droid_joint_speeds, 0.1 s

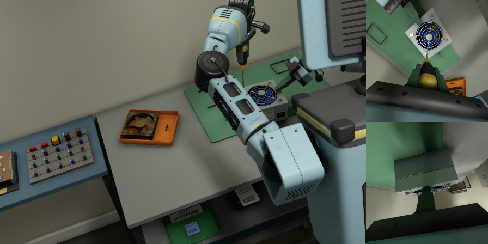R joints 86 25 -69 82 102 -54 -49, 554 22 113, 2 81 -59, -100 2 0, 0. L joints 129 19 -98 63 -75 94 -99, 608 146 266, 0 -1 -100, -62 79 0, 31. Torso joints 441. Base. Camera -572 575 1235, 69 -10 -71, -26 -96 -13

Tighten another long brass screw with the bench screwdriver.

[0.00, -0.01, 0.00, -0.01, 0.00, 0.00, 0.00, 1.00, 0.03, -0.02, -0.06, -0.05, 0.09, -0.03, 1.96, 1.00, 0.000, 0.000, 0.000, 0.00]
